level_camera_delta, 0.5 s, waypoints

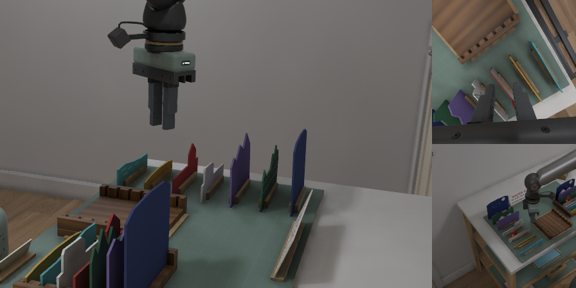R -79 267 1042, 0 100 0, -69 0 72, 24. Base. Camera 413, 1 28 96, 100 -5 0

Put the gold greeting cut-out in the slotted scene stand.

R488576545501440500500 B500500500
